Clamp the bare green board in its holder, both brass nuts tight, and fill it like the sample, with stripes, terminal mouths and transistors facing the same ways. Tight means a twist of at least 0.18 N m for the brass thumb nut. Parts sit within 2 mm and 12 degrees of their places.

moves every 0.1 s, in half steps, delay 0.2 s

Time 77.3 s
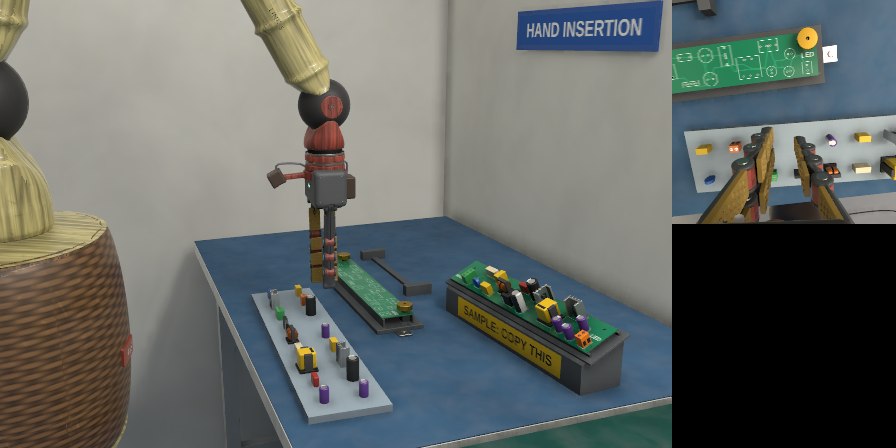C514 R496595528500600500532500405024e440439509

R462498499500402500500
R459500501500402500500
R459498501500402500500
R456500500501404502500
R455504498501408502500
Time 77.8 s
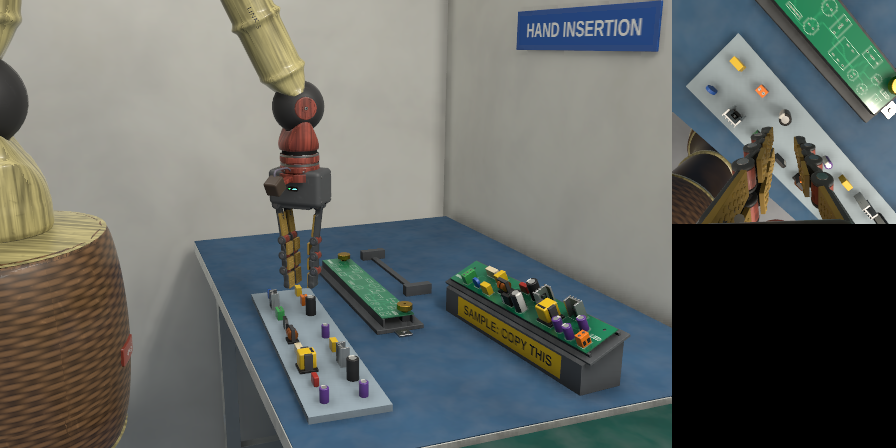C514 R486595528501600500595499468024e435437509

R460512498501430502500
R473516499502466499500
R487514499
R495506498
hold
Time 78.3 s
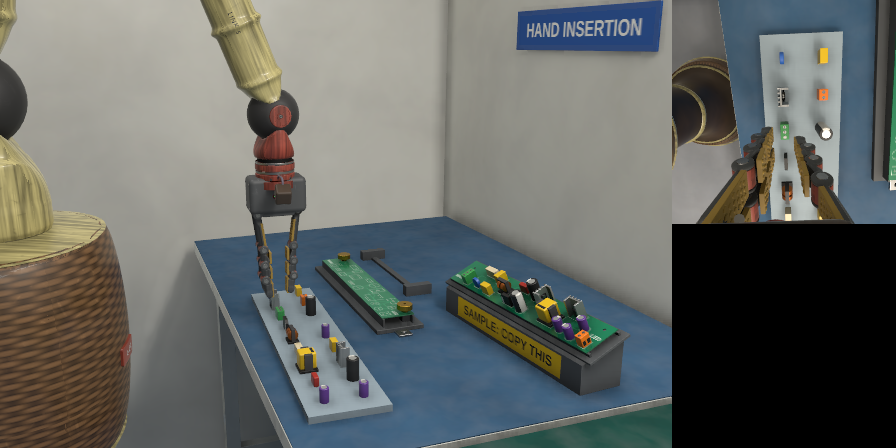C514 R477599528500600500596500527024e431436510

hold
R498504501
R500514504
R502524504
R501526502498500501500
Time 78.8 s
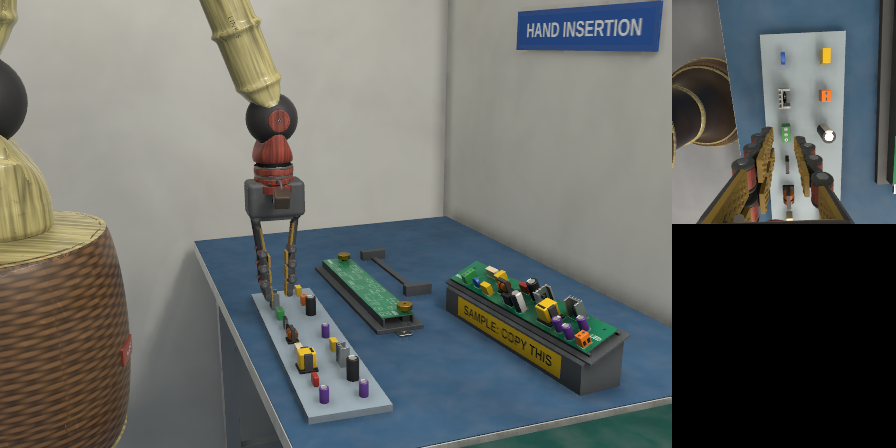C514 R476600529500600500596500527024e432437511

R497524499
R497520499
R497514499502500499500
R499510498502500499483
hold
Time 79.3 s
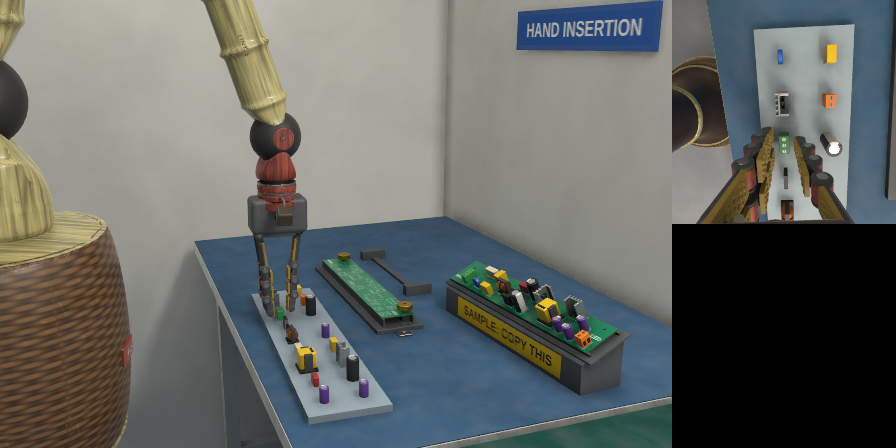C514 R477608530500600499596501527024e437442514

hold
hold
hold
hold
hold
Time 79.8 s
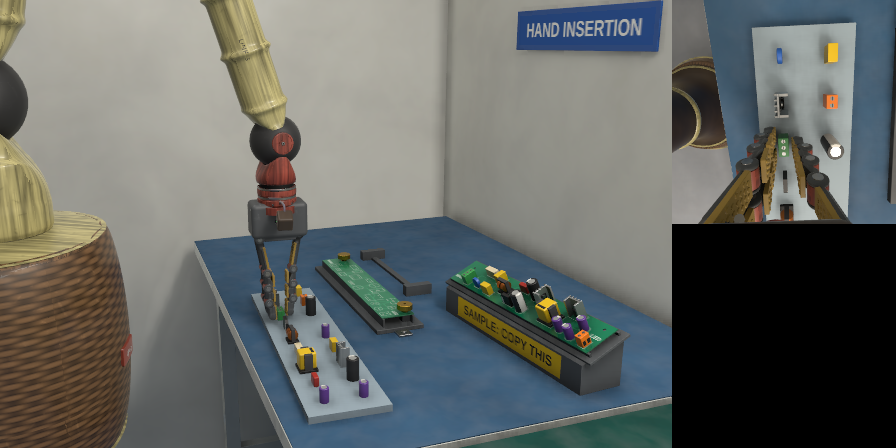C514 R477609529500600500596500527014e438444514

hold
hold
R497486499
R497472499
R501456502
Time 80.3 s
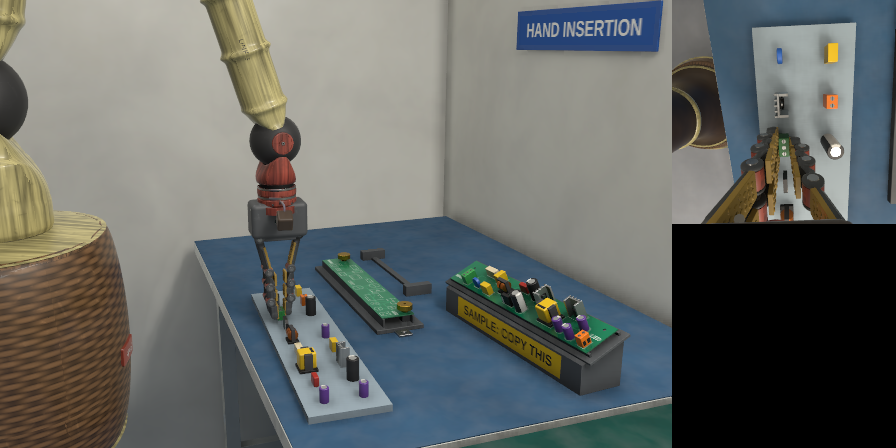C514 R477609529500600500596500527011e438444514

R505446511500496500500
R515454544500476500500
R530470576500452500500
R538490599499430503500
R541500606501414502500
